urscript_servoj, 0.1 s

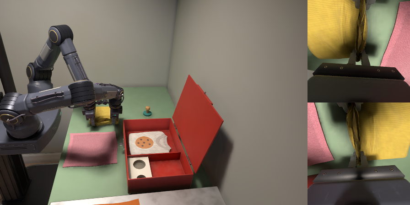R joints 6 66 40 86 -57 59 -123, 489 3 21, -7 16 -98, 1 99 16, 10. L joints -50 55 -16 110 -22 34 58, 369 0 20, 7 16 -99, 1 -99 -16, 14. Torso joints 487. Base. Camera 493 -1103 815, 18 84 -51, 98 -16 7
servoj([0.1099, 1.1568, 0.7024, 1.5066, -0.9912, 1.0285, -2.1409]) # right
rq_move(233) # right
servoj([-0.8647, 0.9579, -0.2844, 1.9126, -0.3804, 0.5873, 1.0065]) # left
rq_move(223) # left
set_torso([0.487])
set_base([0.000, 0.000, 0.0000])

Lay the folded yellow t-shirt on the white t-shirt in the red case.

servoj([0.1098, 1.1613, 0.7003, 1.5043, -0.9925, 1.0259, -2.1418]) # right
rq_move(226) # right
servoj([-0.8616, 0.9582, -0.2868, 1.9182, -0.3818, 0.5818, 1.0053]) # left
rq_move(228) # left
